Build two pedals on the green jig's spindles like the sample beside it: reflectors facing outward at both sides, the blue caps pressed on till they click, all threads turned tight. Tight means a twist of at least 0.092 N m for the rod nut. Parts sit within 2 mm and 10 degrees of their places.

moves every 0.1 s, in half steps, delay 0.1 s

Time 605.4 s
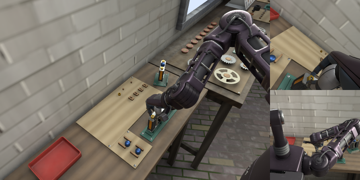C544 R518641360500600500433500574007t514525605i513551606m506538559r491535552l482534547e577567386

Rt492500500i507500500
Rt489503500i510497500
Rt491505500i509495500
Rt497507500i503494500
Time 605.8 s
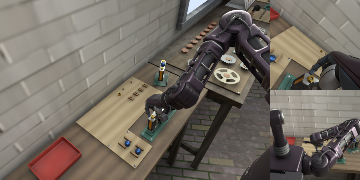C544 R518641360500600500433500574006t505525605i521551606m506538559r491535552l482534547e577567386

Rt504509499i497491498
Rt508511499i494489497
Rt509506499
Ri496493498
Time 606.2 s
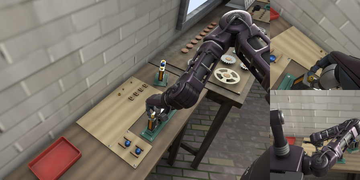C544 R518641360500600500433500574000t505532605i521545606m506538559r491535552l482534547e577567386

Rt509506498
hold
Rt508508497i497491496
Rt508509497i497491496
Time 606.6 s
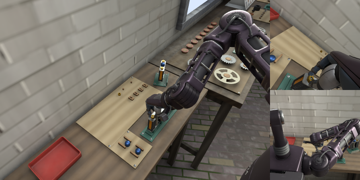C544 R518641360500600500433500574000t508529605i519547607m506538559r491535552l482534547e577567386

Ri497491496
Rt508510497i498490496
Rt507511497
Rt503500500i498500500
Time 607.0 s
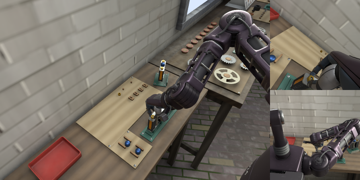C544 R518641360500600500433500574003t512528605i514548606m506538559r491535552l482534547e577567386

R499500496t502497500i498503500
Rt502496500i499505500
Rt499497500i501503500
Rt494499500i505501500
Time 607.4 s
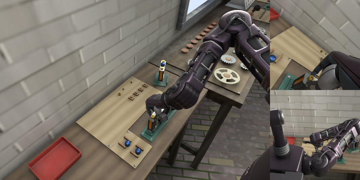C544 R517641360500600500433500574008t514524605i513552606m506538559r491535552l482534547e577567386

Rt490502500i509498500
Rt490505500i510496500
Rt494506499i505495499
Rt501508499i499492498
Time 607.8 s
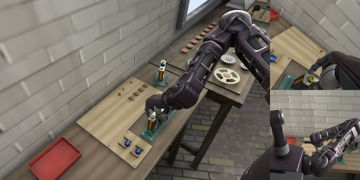C544 R518641360500600500433500574005t504526605i523550607m506538559r491535552l482534547e577568386

Rt507510498i495489497
Rt508510498i495489497
Rt509506499i497493498
hold
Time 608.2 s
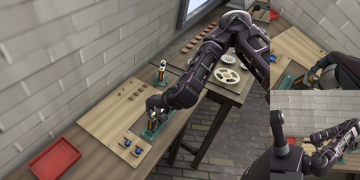C544 R517641360500600500433500574000t505531604i521545606m506538559r491535552l482534547e577568386

Rt509506499i497493497
Rt509507498i496492497
Rt509508498
Rt508509497i496491496
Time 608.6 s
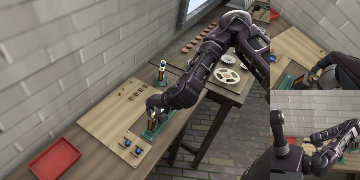C544 R518641360500600500433500574001t508529605i518547606m506538559r491535552l482534547e577567386

Rt508510497
Ri498490496
Ri500490497
Rt502499499i499502500
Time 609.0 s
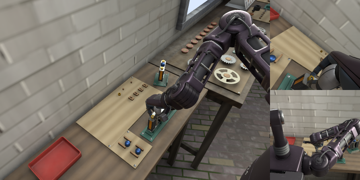C544 R518641360500600500433500574003t512527605i513548606m506538559r491535552l482534547e577567386

Rt502496500i500505500
Rt501496500
Rt496497500i503502500
Rt491500500i508499500
